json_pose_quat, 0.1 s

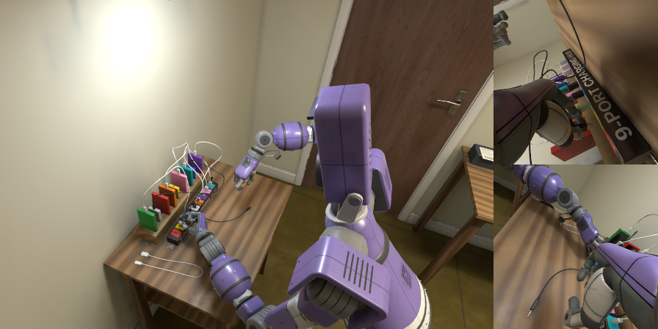R 461 -269 119, 2 3 -100, 34 94 3, 17, tips 16 25 107, 17 69 108, 6 44 74, -10 40 66. L 622 -35 70, 98 1 -22, 0 100 1, 2, tips 15 -38 124, 24 -55 125, 5 -55 125, -11 -43 56. Base. Camera 176 589 1049, 24 -71 -66, -92 -38 8
{"right": {"position": [0.461, -0.269, 0.119], "rotation": [0.006, 0.173, 0.985, 0.016], "gripper": 0.017, "thumb": [0.016, 0.025, 0.107], "index": [0.017, 0.069, 0.108], "middle": [0.006, 0.044, 0.074], "ring": [-0.010, 0.040, 0.066]}, "left": {"position": [0.622, -0.035, 0.070], "rotation": [0.625, 0.001, 0.781, 0.005], "gripper": 0.002, "thumb": [0.015, -0.038, 0.124], "index": [0.024, -0.055, 0.125], "middle": [0.005, -0.055, 0.125], "ring": [-0.011, -0.043, 0.056]}, "base": [0.000, 0.000, 0.000]}

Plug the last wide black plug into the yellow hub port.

{"right": {"gripper": 0.016, "thumb": [0.016, 0.024, 0.107], "index": [0.017, 0.069, 0.107], "middle": [0.006, 0.044, 0.073], "ring": [-0.010, 0.041, 0.065]}, "left": {"rotation": [0.620, -0.004, 0.785, 0.001], "gripper": 0.000, "thumb": [0.020, -0.072, 0.106], "index": [0.019, -0.036, 0.116], "middle": [0.005, -0.038, 0.115]}}
